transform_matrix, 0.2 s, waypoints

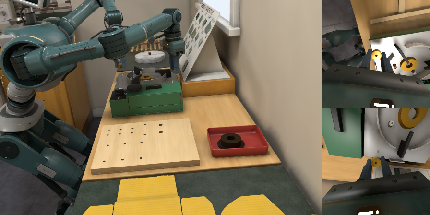R 564 -89 122, 0 -1 -100, -28 96 -1, 26. L 341 89 117, -1 1 -100, 89 -45 -1, 26. Base. Camera 407 -1280 506, 7 91 -41, 99 -11 -8
right matrix: -0.961 -0.276 -0.003 0.564 -0.276 0.961 -0.006 -0.089 0.005 -0.005 -1.000 0.122; gripper: 0.026
left matrix: 0.451 0.893 -0.009 0.341 0.893 -0.451 0.009 0.089 0.004 -0.012 -1.000 0.117; gripper: 0.026
base: 0.000 0.000 0.000

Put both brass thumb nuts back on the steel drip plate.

right matrix: -0.959 -0.284 -0.003 0.565 -0.284 0.959 -0.006 -0.084 0.005 -0.005 -1.000 0.109; gripper: 0.001
left matrix: 0.458 0.889 -0.004 0.343 0.889 -0.458 0.002 0.061 0.000 -0.004 -1.000 0.111; gripper: 0.001
